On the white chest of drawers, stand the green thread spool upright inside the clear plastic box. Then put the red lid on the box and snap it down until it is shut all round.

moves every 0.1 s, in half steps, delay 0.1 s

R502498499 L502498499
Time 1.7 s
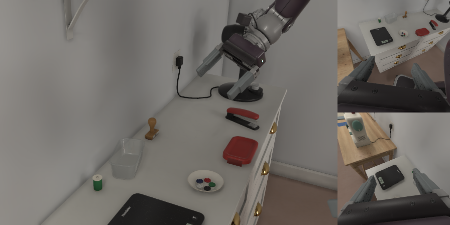C527 R534592462433562459434475571094e608500462 L584604376458563565585503552094e632504347

R502502499 L502504499
R502516499e500516500 L502516499e500516500
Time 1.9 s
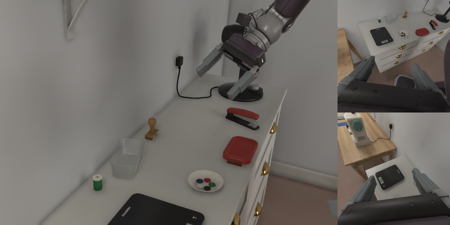C527 R534592462433562459434475571094e608500462 L584605376458563565585503552094e632504347

R502532499e502534499 L502532499e502534499
R502544499e500546500 L502546499e500546500
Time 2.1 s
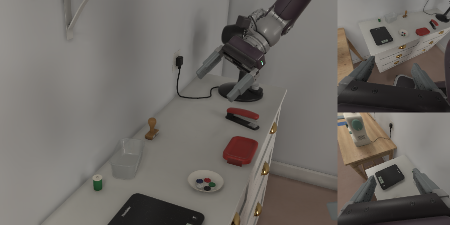C527 R534596462433562459434475571094e608504463 L585608376458563565585503552094e632507347

R502552499e493548505 L502552499e490550497
R502552499e493548505 L502552499e492550496
